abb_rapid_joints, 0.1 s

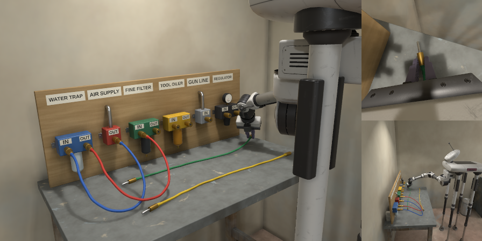R joints 70 94 -110 74 -113 60 75, 796 -461 39, 27 -47 -84, -87 -50 1, 14. Torso joints 636. Base. Camera -156 637 488, 79 -56 -24, -59 -81 -4
MoveAbsJ [70.5,94.2,-109.9,73.8,-113.3,59.9,74.8], vmax, fine, tool0;
g_MoveTo 14.4;
Set_torso [636.3];
Set_base [0.0,0.0,0.0];

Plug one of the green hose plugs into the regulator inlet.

MoveAbsJ [77.0,98.1,-107.9,82.9,-111.3,59.8,72.1], vmax, fine, tool0;
g_MoveTo 0.0;
Set_base [0.0,0.1,0.0];
